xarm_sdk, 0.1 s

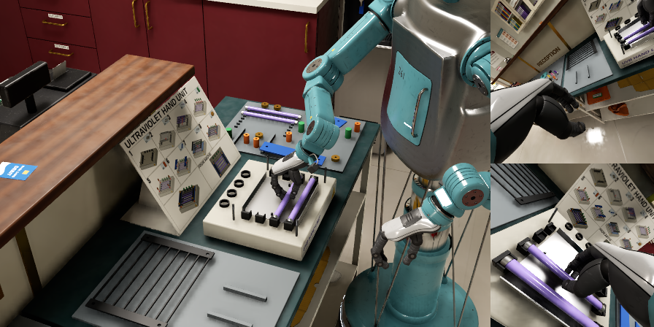R 455 18 85, -10 6 -99, 80 -59 -11, 10, tips 15 35 124, 24 60 125, 6 60 125. L 350 441 203, 0 0 -100, -98 18 0, 30, tips 15 -24 124, 23 -69 125, 7 -70 125. Base. Camera 845 1267 1070, -18 -81 -56, -97 23 -2
right.set_servo_cartesian([455.1, 17.6, 84.8, -173.6, 0.6, 53.4])
right.set_gripper_position(85)
right.move_thumb(15.2, 35.3, 123.6)
right.move_index(23.6, 59.8, 125.2)
right.move_middle(5.7, 60.1, 125.0)
left.set_servo_cartesian([349.5, 440.5, 203.0, 180.0, -0.1, -100.3])
left.set_gripper_position(267)
left.move_thumb(14.8, -24.1, 124.3)
left.move_index(23.5, -68.9, 125.3)
left.move_middle(6.8, -69.6, 125.1)
base.move(0.0, 0.0, 0.0)

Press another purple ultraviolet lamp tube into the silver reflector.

right.set_servo_cartesian([455.2, 17.6, 84.8, -173.6, 0.6, 53.4])
right.set_gripper_position(90)
right.move_thumb(15.1, 34.2, 123.7)
right.move_index(23.3, 60.9, 125.2)
right.move_middle(6.9, 61.1, 125.0)
left.set_servo_cartesian([349.1, 440.5, 203.1, 180.0, -0.1, -100.3])
left.set_gripper_position(263)
left.move_thumb(15.0, -24.8, 124.2)
left.move_index(23.4, -69.1, 125.2)
base.move(-0.1, 0.0, 0.0)
